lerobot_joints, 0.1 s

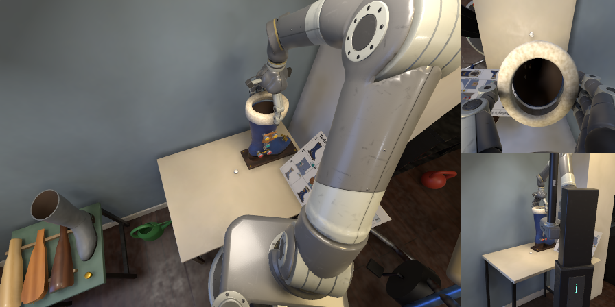R joints 8 26 19 100 -28 66 -29, 601 70 405, 0 0 -100, 90 44 0, 141, tips 0 -83 176, 30 77 178, 0 81 179, -30 76 178. Torso joints 891. Base. Head 5 59. Camera 8 163 1005, 51 5 -86, 9 -100 0
{"j1.pos": 7.8, "j2.pos": 25.9, "j3.pos": 19.2, "j4.pos": 99.6, "j5.pos": -27.8, "j6.pos": 65.8, "j7.pos": -28.7, "grip.pos": 93, "thumb_x.pos": 0.0, "thumb_y.pos": -83.1, "thumb_z.pos": 175.8, "index_x.pos": 30.3, "index_y.pos": 76.6, "index_z.pos": 178.1, "middle_x.pos": 0.0, "middle_y.pos": 81.3, "middle_z.pos": 178.9, "ring_x.pos": -30.3, "ring_y.pos": 76.2, "ring_z.pos": 178.0, "t1.pos": 891.3, "forward.pos": 0.0, "left.pos": 0.0, "turn_left.pos": 0.0, "pan.pos": 5.0, "tilt.pos": 58.9}

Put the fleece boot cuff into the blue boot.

{"j1.pos": 7.7, "j2.pos": 26.2, "j3.pos": 19.1, "j4.pos": 99.9, "j5.pos": -27.7, "j6.pos": 64.9, "j7.pos": -28.4, "grip.pos": 83, "thumb_x.pos": 0.0, "thumb_y.pos": -68.7, "thumb_z.pos": 179.0, "index_x.pos": 30.3, "index_y.pos": 66.0, "index_z.pos": 180.0, "middle_x.pos": 0.0, "middle_y.pos": 74.5, "middle_z.pos": 180.8, "ring_x.pos": -30.3, "ring_y.pos": 64.5, "ring_z.pos": 179.9, "t1.pos": 891.3, "forward.pos": 0.0, "left.pos": 0.0, "turn_left.pos": 0.0, "pan.pos": 5.0, "tilt.pos": 58.9}
